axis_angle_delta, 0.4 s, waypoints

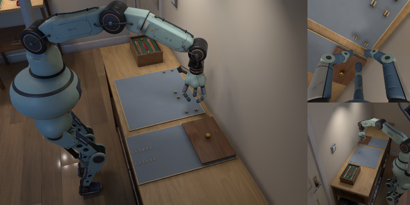R 599 -326 114, 0 0 -100, 100 0 0, 31, tips 0 -23 147, 20 12 147, -20 11 147. Base. Camera 178 -1188 952, 19 71 -67, 96 -29 -3

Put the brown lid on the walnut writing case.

position: 0.0 0.0 0.0; gripper: 3.0; thumb: 0.0 0.0 0.0; index: 0.0 0.0 0.0; middle: 0.0 0.1 0.0
base: -0.1 -6.5 0.0
